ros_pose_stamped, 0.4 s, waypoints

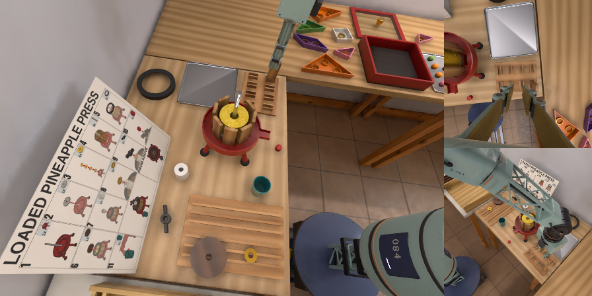R 593 -551 173, 0 2 -100, -25 -97 -2, 28. Base. Camera 746 74 680, -2 -45 -89, -99 -12 8
pose: {position: {x: 0.5927, y: -0.5506, z: 0.1734}, orientation: {x: -0.992, y: 0.126, z: 0.001, w: 0.010}}
gripper: {position: 0.0279}
base: {forward: 0.0000, left: 0.0000, turn_left: 0.000}

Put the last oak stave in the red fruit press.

pose: {position: {x: 0.5699, y: -0.6131, z: 0.1527}, orientation: {x: -0.999, y: 0.032, z: 0.002, w: 0.000}}
